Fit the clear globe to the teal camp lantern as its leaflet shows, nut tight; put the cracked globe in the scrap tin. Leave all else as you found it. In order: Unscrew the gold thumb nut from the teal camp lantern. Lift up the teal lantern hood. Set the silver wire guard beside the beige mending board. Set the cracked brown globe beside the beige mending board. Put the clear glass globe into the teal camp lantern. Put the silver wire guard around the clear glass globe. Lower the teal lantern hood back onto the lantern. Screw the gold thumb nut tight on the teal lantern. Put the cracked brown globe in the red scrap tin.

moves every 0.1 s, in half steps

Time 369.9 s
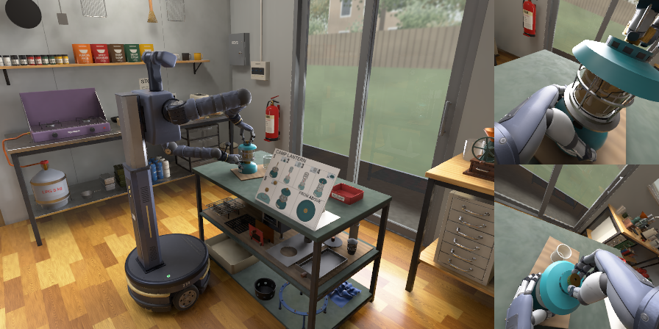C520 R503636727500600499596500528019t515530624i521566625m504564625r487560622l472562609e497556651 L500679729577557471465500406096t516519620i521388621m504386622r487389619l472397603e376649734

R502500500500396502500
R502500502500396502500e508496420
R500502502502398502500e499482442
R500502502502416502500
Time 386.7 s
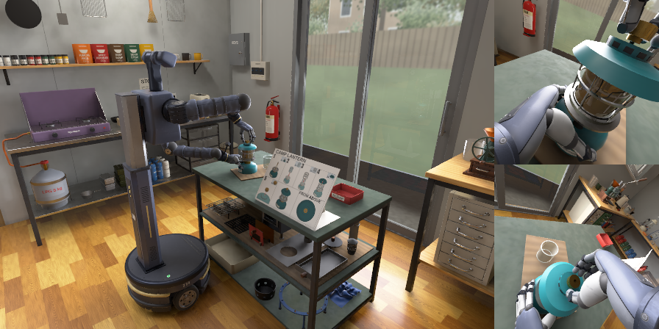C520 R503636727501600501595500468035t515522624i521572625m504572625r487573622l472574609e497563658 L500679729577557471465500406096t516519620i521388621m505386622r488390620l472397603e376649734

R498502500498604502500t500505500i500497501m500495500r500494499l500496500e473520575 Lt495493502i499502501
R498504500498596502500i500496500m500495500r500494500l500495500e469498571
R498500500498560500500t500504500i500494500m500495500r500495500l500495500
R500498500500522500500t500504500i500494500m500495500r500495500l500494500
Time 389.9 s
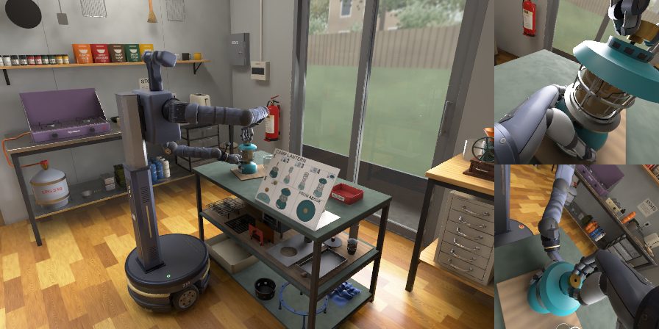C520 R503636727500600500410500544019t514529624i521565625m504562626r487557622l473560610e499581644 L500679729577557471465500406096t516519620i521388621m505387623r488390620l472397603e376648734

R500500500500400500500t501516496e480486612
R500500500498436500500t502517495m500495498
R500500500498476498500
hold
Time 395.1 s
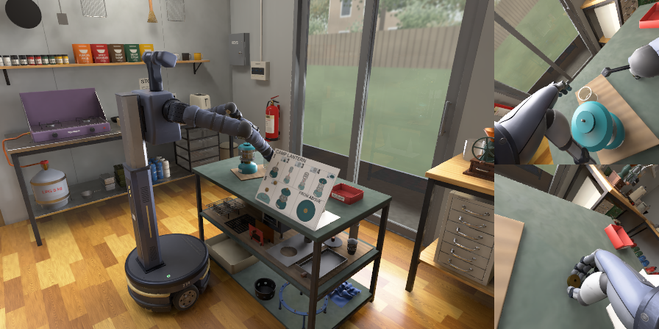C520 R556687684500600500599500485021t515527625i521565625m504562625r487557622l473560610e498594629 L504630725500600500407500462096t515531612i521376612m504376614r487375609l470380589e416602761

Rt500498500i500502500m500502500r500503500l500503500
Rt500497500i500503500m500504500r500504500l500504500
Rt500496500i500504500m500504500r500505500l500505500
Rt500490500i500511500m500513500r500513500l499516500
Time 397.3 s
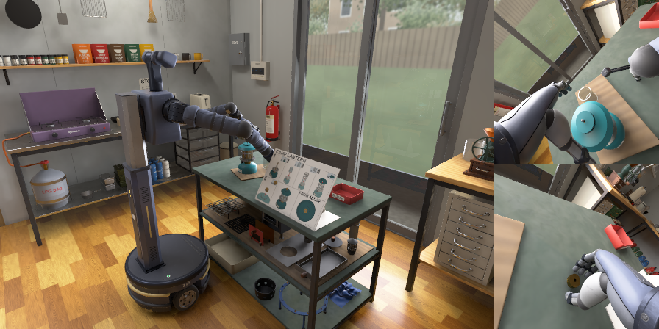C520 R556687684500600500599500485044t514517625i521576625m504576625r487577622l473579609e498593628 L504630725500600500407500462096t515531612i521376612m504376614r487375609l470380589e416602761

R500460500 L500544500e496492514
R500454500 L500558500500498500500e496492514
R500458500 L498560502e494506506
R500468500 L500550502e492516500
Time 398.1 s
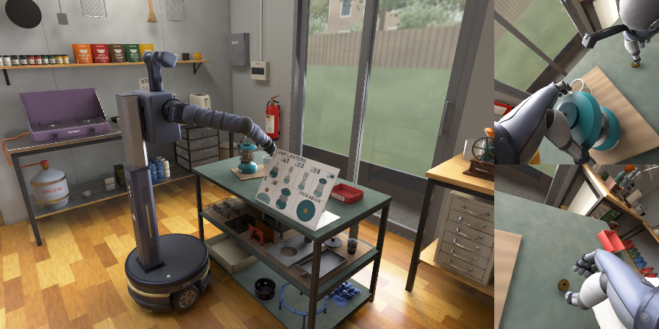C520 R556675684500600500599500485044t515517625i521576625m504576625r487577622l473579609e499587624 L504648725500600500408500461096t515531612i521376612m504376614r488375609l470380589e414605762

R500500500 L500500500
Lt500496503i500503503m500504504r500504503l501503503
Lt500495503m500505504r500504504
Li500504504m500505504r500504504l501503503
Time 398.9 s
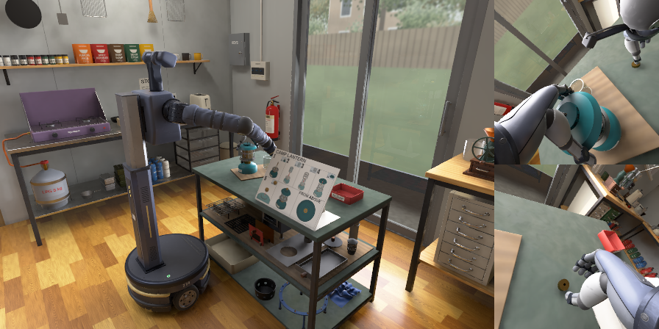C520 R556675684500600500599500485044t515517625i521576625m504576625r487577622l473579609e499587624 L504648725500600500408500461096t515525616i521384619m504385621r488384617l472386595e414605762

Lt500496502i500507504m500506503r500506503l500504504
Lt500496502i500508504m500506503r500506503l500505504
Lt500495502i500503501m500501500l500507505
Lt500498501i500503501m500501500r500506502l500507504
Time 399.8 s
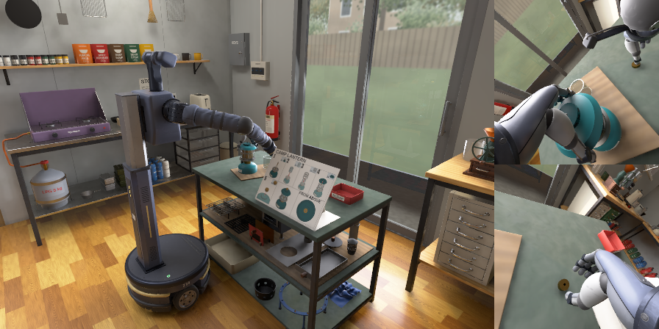C520 R556675684500600500599500485044t515517625i521576625m504576625r487577622l473579609e499587624 L504648726500600500408500461096t516520619i521390622m504390623r487393621l472397603e414605762

hold
hold
hold
hold
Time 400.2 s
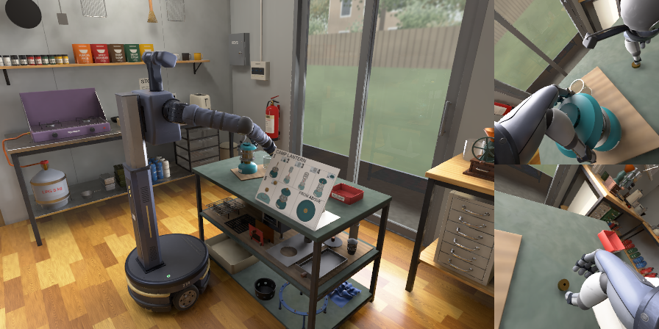C520 R556675684500600500599500485044t515517625i521576625m504576625r487577622l473579609e499587624 L504648726500600500408500461096t516521619i521390622m504390623r487393621l472397603e414605763

R500484500t500493500i500508500m500507500r500507500l500508500 L498490500
R500466500t500484500i500516500m500516500r500516500l500512500 L498472500
R496438504t501477500i500523500m500523500r500522500l500517497 L498442500t498493502i499507502m501505501r501504501
R490414508t501477498i500522498m500523499r500522500l500516494e504456484 L494420506
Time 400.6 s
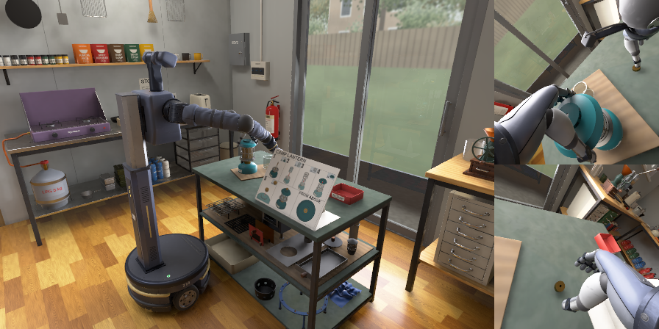C520 R556667684500600500599500485074t515503625i522592626m504591626r487592622l472591608e499584622 L504642726500600500408500461096t516520619i521391623m503389623r487393621l472397603e415602763

R480404518m500515500l500513494e504450488 L474424526500496500500
R465406527r500508499 L453446549500490500500
R453416539498496502500m500502500 L441482565500486500500t497493502m502505501e457498557
R443426551498490500500 L435508573500484500500e445508559
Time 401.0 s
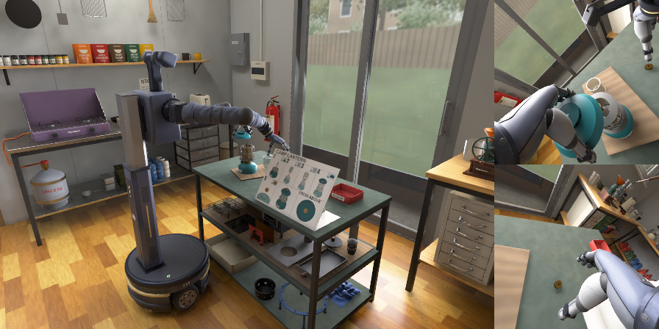C520 R548645691500600500599500487096t515488623i522605624m504606625r487607621l472604602e500575619 L493631737501600500411501454096t515521619i521391623m504390624r487393621l472397603e410598773

R433442559500490500500 L433524573500484502500e439518555
R427456563500490502500 L433530571500484502500i498505501e435520551
R425464565500490502500 L437538567500482502500
R425470567500492500500 L441548563500482500500
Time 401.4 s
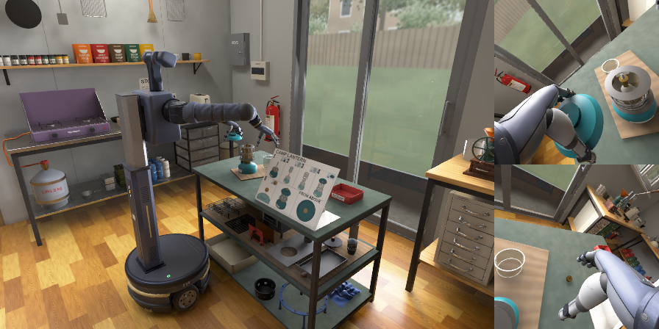C520 R532636705500600500600500495096t515488623i522605624m504606625r487607621l472604602e501570626 L479638752500600500418500443096t515521619i521391623m504390624r487393621l472397603e395603784

R423474567500492500500e503488554 L447562557500486500500
R421472567500492502500e501484556 L455574547500490502500
R423472567500492502500e499488560 L467586533
R423476565500490500500e495488568 L478594522
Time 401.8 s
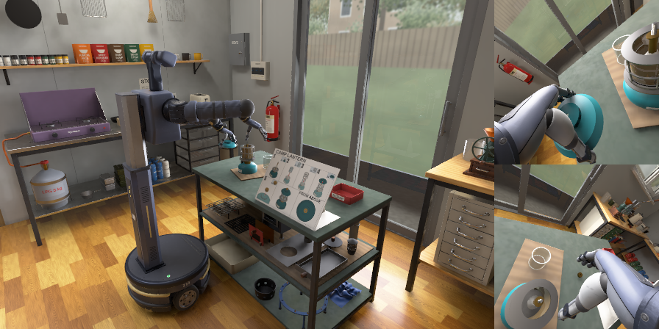C520 R516630718500600500600500500096t515488623i522605624m504606625r487607621l472604602e501568638 L471653760500600500421500438096t515521619i521391623m504390624r487393621l472397603e382610788

R427484561500490500500 L488598512
R435496555500492500500 L496598506
R459512535 L500594502e492532480
R484526514 L500586498t498493501r501505502e496528482
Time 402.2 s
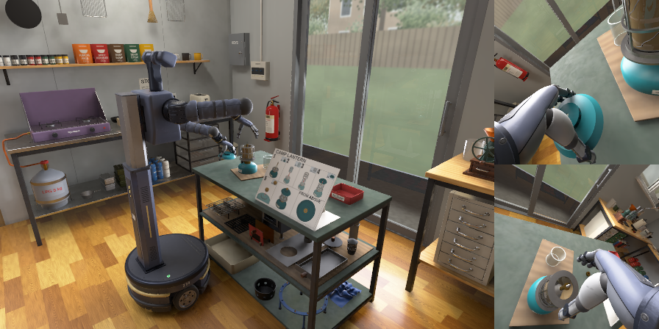C520 R503630729500600500600500505096t515488623i522605624m504606625r487607621l472604602e499568650 L469677763499600500421499438096t515521619i521391623m504390624r487393621l472397603e378618785

R498520500 L500562498
L500538498
L500516500r501503501
hold
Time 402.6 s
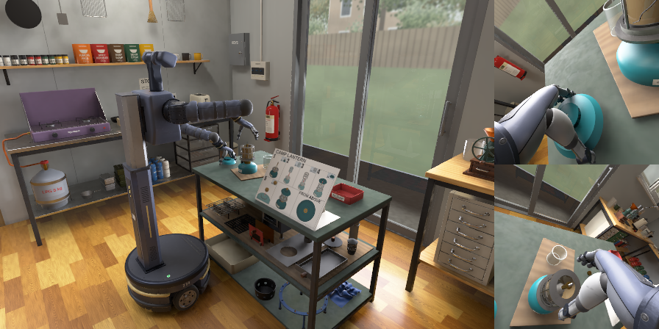C520 R503632729500600500600500505096t515488623i522605624m504606625r487607621l472604602e499569651 L469685762500600500421500438096t515521618i521391623m504390624r488393621l472397603e378621782

L498500500
hold
hold
hold
L500498500
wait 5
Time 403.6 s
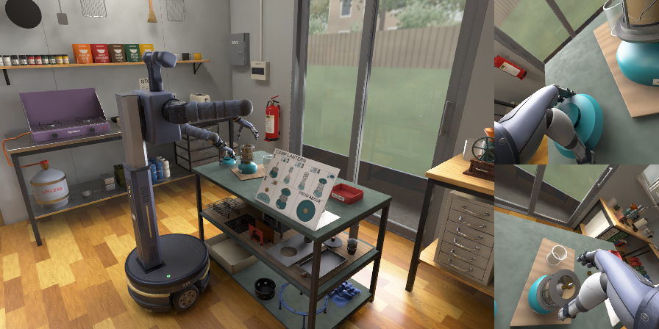C520 R503632729500600500600500505096t515488623i522605624m504606625r487607621l472604602e499569651 L469685762500600500422500438096t515521618i521391623m504390624r488393621l472397603e378622782

hold
hold
Lt499493503i498504501m500505501
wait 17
Lt498493502i498503501m502505501
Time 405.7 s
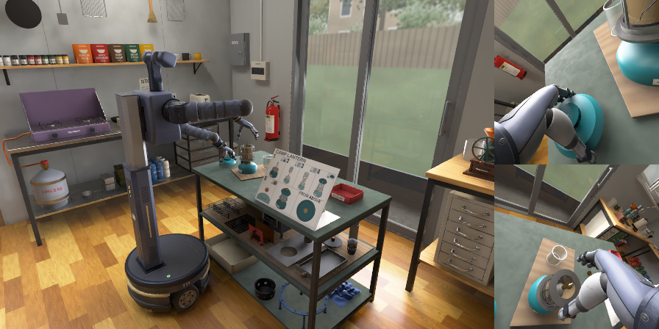C520 R503632729500600500600500505096t515488623i522605624m504606625r487607621l472604602e499569651 L469685762500600500422500438096t515521619i521391623m503390624r488393621l472397603e378622782

hold
hold
hold
hold
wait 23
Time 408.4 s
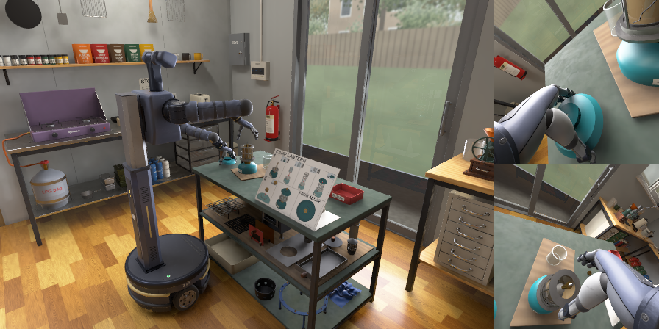C520 R503632729500600500600500505096t515488623i522605624m504606625r487607621l472604602e499569651 L469685762500600500422500438096t515521619i521391623m504390624r488393621l472397603e378622782

R500512500
R500526500
R500542500
R500550500e498522508
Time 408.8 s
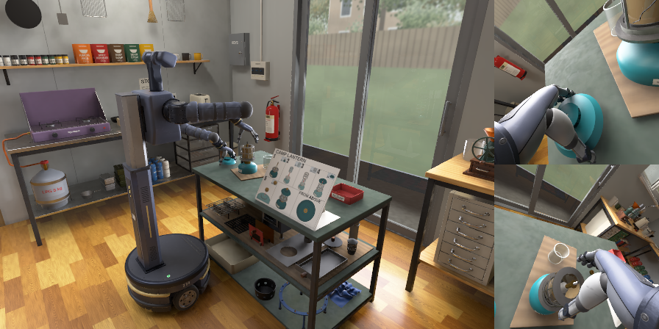C520 R503639729500600500600500505096t515488623i522605624m504606625r487607621l472604602e499572651 L469685762500600500422500438096t515521619i521391623m504390624r488393621l472397603e378622782

R500544500e498514508
R498530500
R498514500
hold
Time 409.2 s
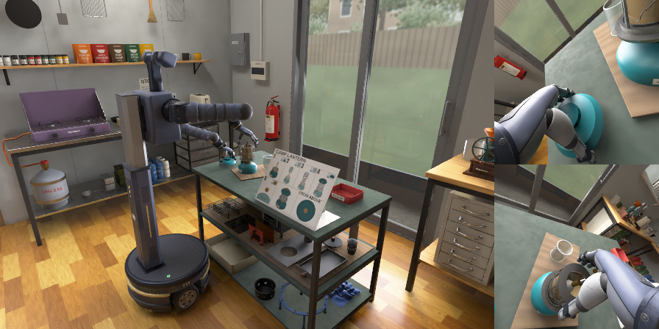C520 R503644729500600500600500505096t515488623i522605624m504606625r487607621l472604602e499575653 L469685762500600500421500438096t515521619i521391623m504390624r488393621l472397603e378622782

hold
Rt500509502i499492502m500496500r500495500l500497502
Rt500510502i499490502m500495500r500494500
Rm500495500r500494500l500497502
Rt499505500i500495500m500495500r500494500l500496502
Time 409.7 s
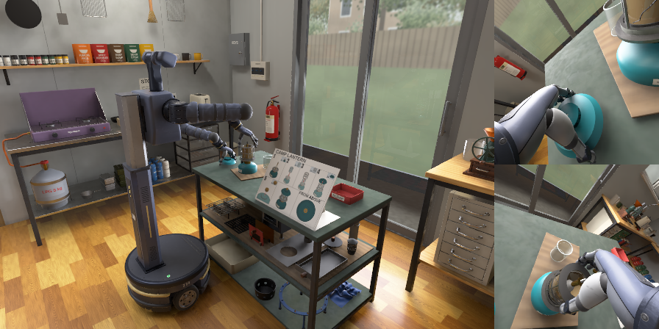C520 R503644729500600500600500505087t515496625i521597626m504601625r487601621l472601604e499575653 L469685762500600500421500438096t515521619i521391623m504390624r488393621l472397603e378622782

Rt499499500i500501500m500495500r500494500
Rm500495500r500494500l500497502
Rt500499500m500495500r500494500
Rt500503500i500499500m500499500r500497500l500495502
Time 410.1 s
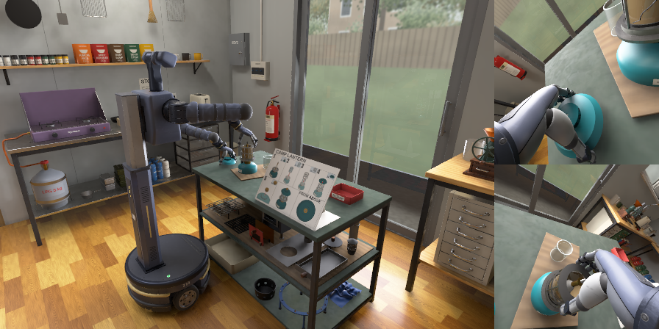C520 R503644729500600500600500505088t515494624i521598626m504597625r487594621l472597606e499575653 L469685762500600500422500438096t515521619i521391623m504390624r488393621l472397603e378622782

Rt500508501i500496500
Rt500513502i500494501m500499500
Rt500512502i500494501m500497500r500497501
Rt500512501i500494501m500495500
Rt500511501i500493501
Rr501498500
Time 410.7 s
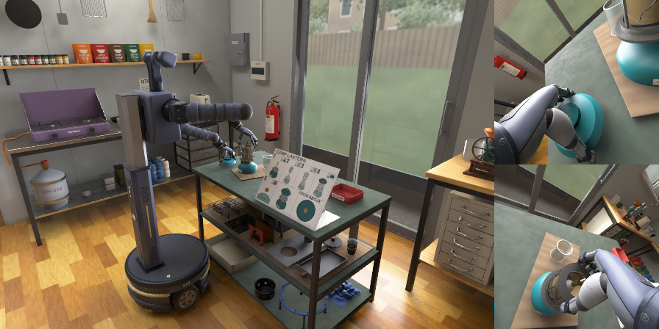C520 R503644729500600500600500505083t515498625i521596626m504597625r487593622l473590609e499575653 L469685762500600500422500438096t515521619i521391623m504390624r488393621l472397603e378622782

Rt499511501
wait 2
R500484500
R500466500
R500440500
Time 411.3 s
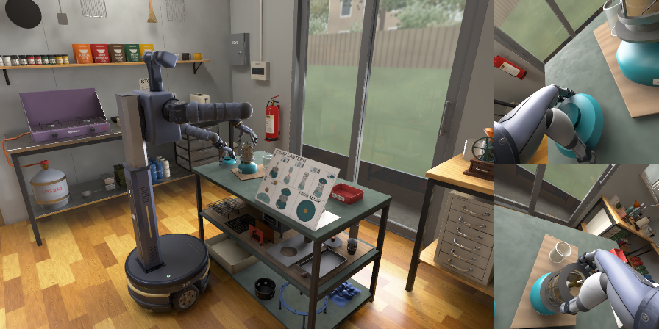C520 R503639729500600500600500505083t515497625i521595626m504597625r488593622l473590609e499573652 L469685762500600500421500438096t515521619i521391623m504390624r488393621l472397603e378622782

R500416498
R500400498e500448490
R500396498e498442490
R504402486500502500500e498450482
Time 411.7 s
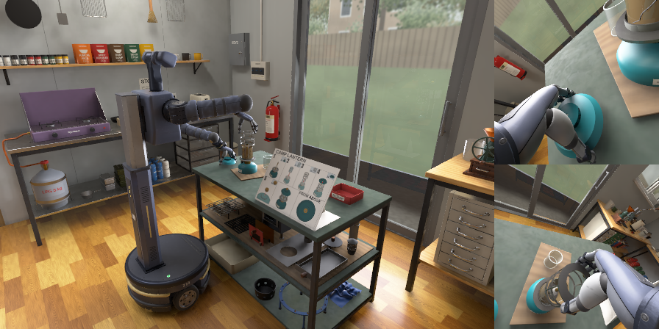C520 R503618729500600500600500505083t515497625i521595626m504597625r488593622l473590609e499563650 L469685762500600500422500438096t515521619i521391623m504390624r488393621l472397603e378621782

R513416468498506500500e501460468 Lt498494501m500506501
R525454440500514502500e505480446
R536494417500522502500e507500432
R540520405498524500500e505510428
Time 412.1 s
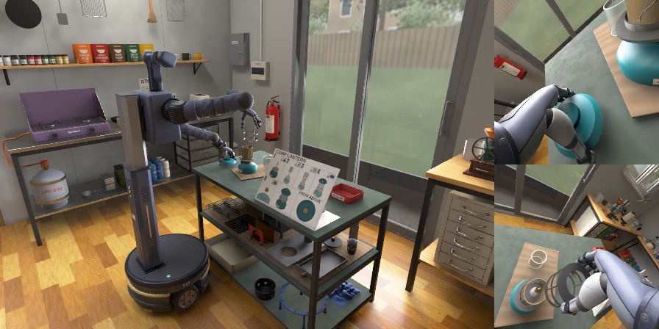C520 R509611714500600500600500493083t515497625i521595626m504597625r488593622l473591609e500558639 L469685762500600500421500438096t515520618i520391623m503390624r488393621l472397603e378621782

R538530407500524500500
R536538413500524500500
R534546417498526500500
R531558423498526500500
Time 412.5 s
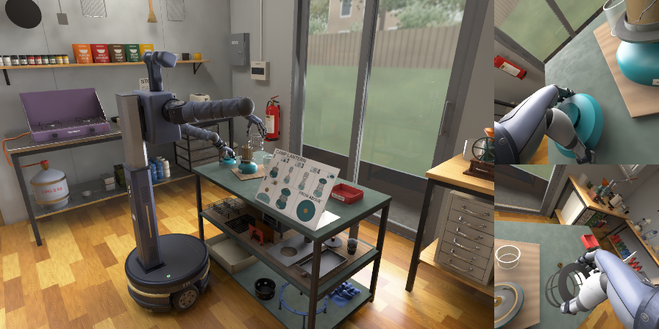C520 R517620695500600500597500474083t515497625i521595626m504597625r488593622l473591609e500563623 L469685762500600500422500438096t515520618i520391623m503390624r488393621l472397603e378622782

R527572433500522500500e495528454
R521584448500512500500e495530464
R515590462e496534476
R508596478e498538492
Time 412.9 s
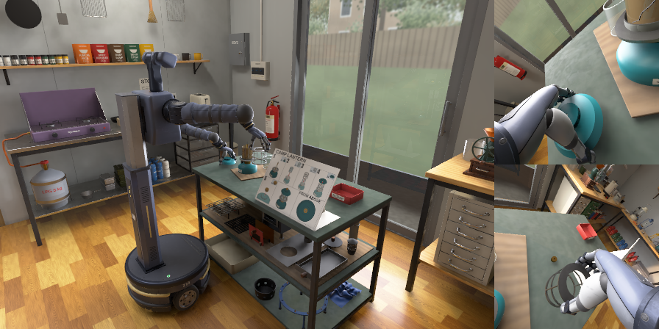C520 R521636685499600500594501467083t515497625i521595626m504597625r488593622l473591609e499571615 L469685762500600500422500438096t515520618i520391623m503390624r488393621l472397603e378622782

R502600490e500540504
R500600496e502540516
R500590498
R500566500
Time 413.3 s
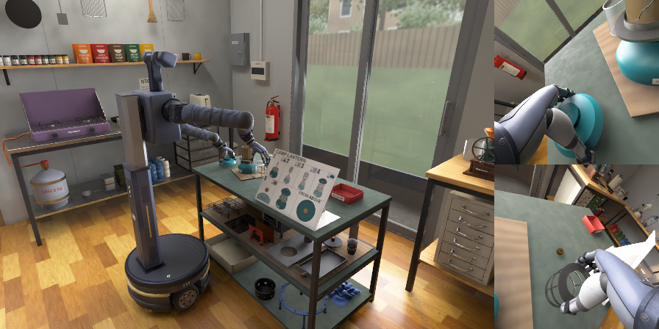C520 R522660684499600499594501467083t515497625i521595626m504597625r488593622l473591608e499579618 L469685762500600500421500438096t515520618i520391623m503390624r488393621l472397603e378622782

R498538500
R498518500
hold
hold
hold
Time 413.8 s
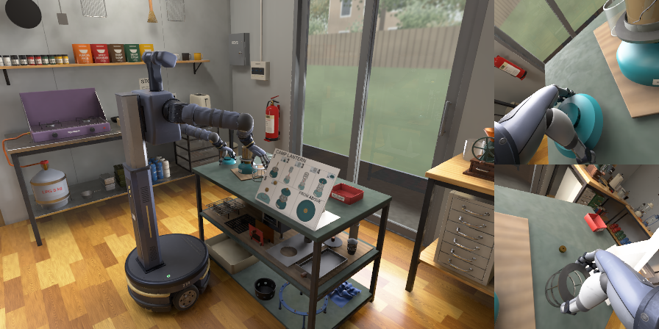C520 R522664684500600500594500467083t515497625i521595626m504597625r488593622l473592608e499582619 L469685762500600500422500438096t515520618i520391623m503390624r488393621l472397603e378621782

R500510500
R500522500498500500500
R498528500
R498524500
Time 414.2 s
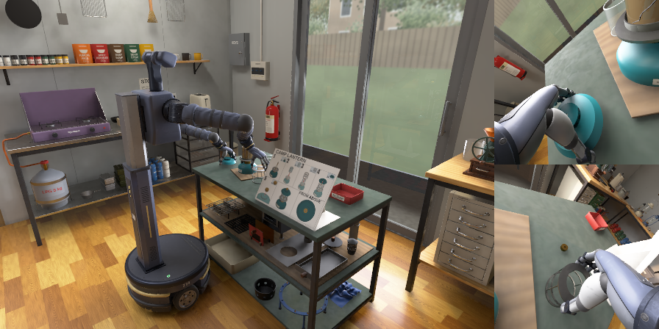C520 R522668684499600499594500467083t515497625i521595626m504597625r488593622l473592608e499584620 L469685762500600500422500438096t515520618i520391623m503390624r488393621l472397603e378621782

R500514498 Lt497495502i499503501m502506501r501504501
Rt499509501i500496500m501497500r500498500l500501500
Rt500503500i500499500m500499500r500499500
Rt500499500i500501500m500501500r500501500
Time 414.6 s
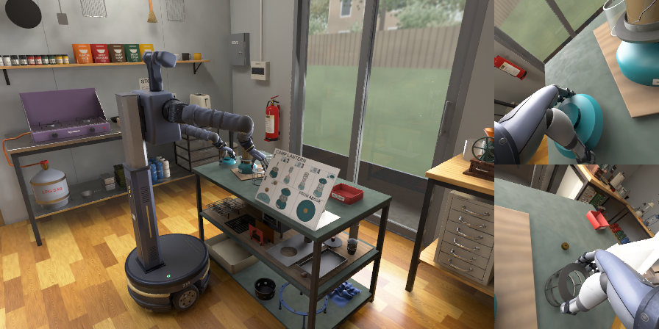C520 R522669684500600499594500467084t515497624i521596625m504597625r488593622l472592608e499585621 L469685762500600500421500438096t514521618i521391623m504390624r488393621l472397603e378621782

Rt500498500i500502500m500502500r500503500l500502499
Rt500497500i500503500m500504500r500504500l500503499
Rt500496500i500504500m500505500r500505500l500504498 Lt499494502
Rt500494499i500507499m500508500r500508500l500511495
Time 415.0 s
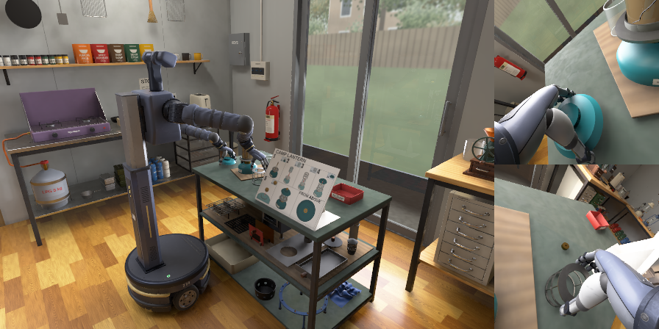C520 R522669684500600499594500467092t515493624i521600625m504601625r487597622l472596607e499585621 L469685762500600500421500438096t514521618i521391623m504390624r488393621l472397603e378621782

Rt500495499i500506499r500508500
Rr500507500l499507496
Rm500501500r500504500l499504498
Lt500494502
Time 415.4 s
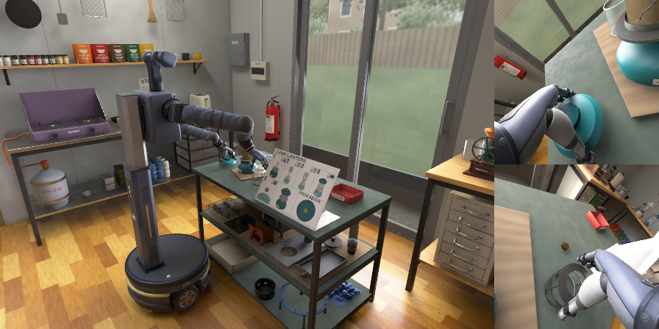C520 R522669684500600499594500467096t515488623i521606624m504607625r487606622l473601604e499585621 L469685762500600500421500438096t514521618i521391623m504390624r488393621l472397603e378621782

hold
hold
R500484500t500504501i500495501m500495500r500495500l500497502
R498464502e502480496
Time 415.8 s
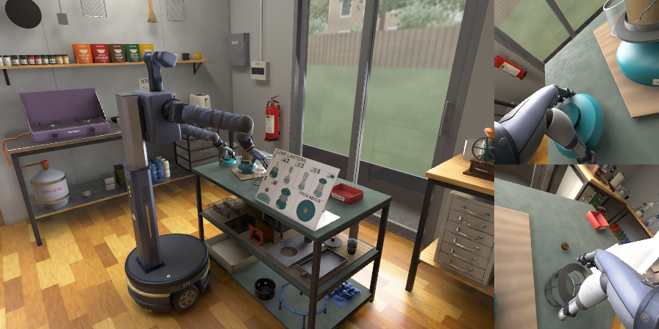C520 R522668684499600499594500467096t515489623i521604625m504606625r487606622l472604603e499584620 L469685762500600500422500438096t515521618i521391623m504390624r488393621l472397603e378622782

R496436508t500504501m500495500r500495500e504464494
R492416516502500498500t500506501i500497500m500500501
R481408532512502494500t500501500i500499500m500499500
R473414548526502490500i500501500m500499500
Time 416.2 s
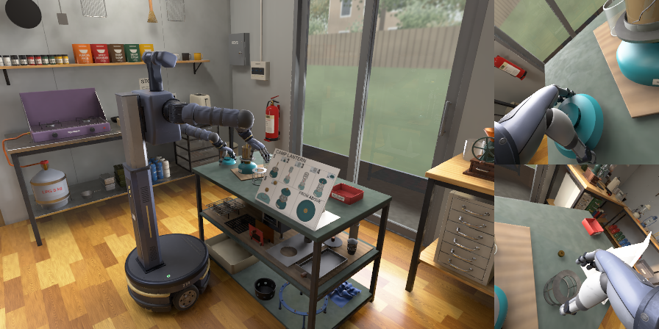C520 R520651688502600503594499466090t515495625i521599625m504602626r487601622l472601604e499577619 L469685762500600500421500438096t515521618i521391623m504390624r488393621l472397603e378622782

R465432561538504485500l500499500
R457446573546506481500i500501500e504496514
R452460581548504481500
R452466585548504481500l501499501
